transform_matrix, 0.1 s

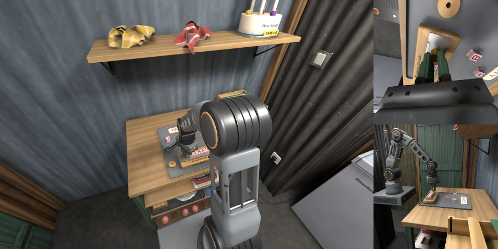R 427 -11 936, 1 0 -100, 90 43 1, 12. Base. Camera 18 138 1523, 69 -25 -67, -34 -94 0
matrix: -0.429 0.903 0.009 0.427 0.903 0.429 0.004 -0.011 0.000 0.010 -1.000 0.936; gripper: 0.012
base: 0.000 0.000 0.000

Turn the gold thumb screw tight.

matrix: -0.804 0.595 0.005 0.427 0.595 0.804 0.002 -0.010 -0.003 0.005 -1.000 0.936
